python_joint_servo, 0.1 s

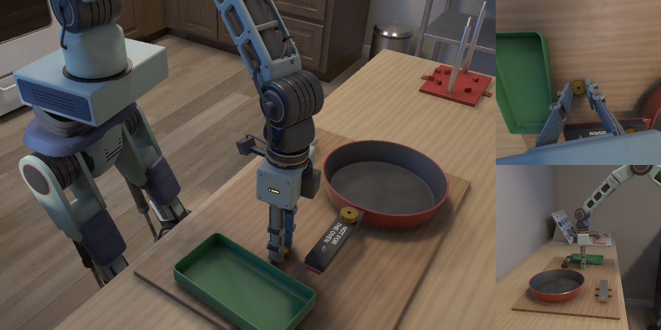R joints 14 47 -8 88 8 46 -26, 557 -187 37, 0 0 -100, -1 100 0, 28. Torso joints 399. Camera 763 -743 642, -35 72 -60, 90 45 1
arm.servo_j([0.246, 0.818, -0.140, 1.530, 0.144, 0.805, -0.456])
arm.gripper.move(0.028)
torso.move(0.399)

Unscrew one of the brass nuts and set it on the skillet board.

arm.servo_j([0.247, 0.819, -0.139, 1.530, 0.144, 0.803, -0.456])
arm.gripper.move(0.042)
